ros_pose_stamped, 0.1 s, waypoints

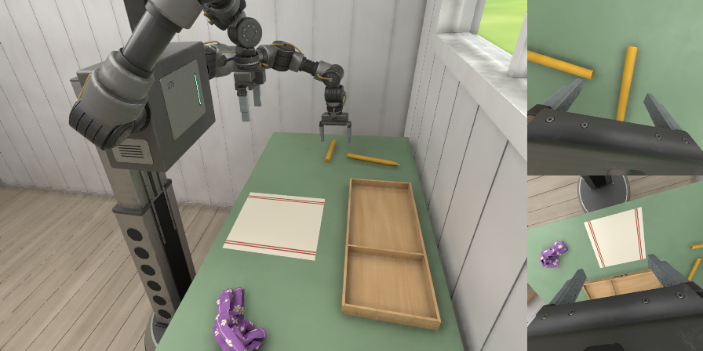R 313 47 418, 0 0 -100, 0 100 0, 110. L 527 561 85, 7 -9 -99, -98 19 -9, 110. Base. Camera 599 -807 746, -26 81 -53, 96 26 -7
right_pose: {position: {x: 0.3127, y: 0.0467, z: 0.4177}, orientation: {x: -0.001, y: 1.000, z: 0.000, w: 0.000}}
right_gripper: {position: 0.1100}
left_pose: {position: {x: 0.5267, y: 0.5611, z: 0.0855}, orientation: {x: 0.635, y: -0.771, z: 0.056, w: 0.001}}
left_gripper: {position: 0.1100}
base: {forward: 0.0000, left: 0.0000, turn_left: 0.000}

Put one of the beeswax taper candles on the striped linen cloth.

right_pose: {position: {x: 0.3131, y: 0.0466, z: 0.4179}, orientation: {x: -0.001, y: 1.000, z: 0.000, w: 0.000}}
left_pose: {position: {x: 0.5121, y: 0.5881, z: 0.1007}, orientation: {x: 0.672, y: -0.740, z: 0.005, w: 0.000}}
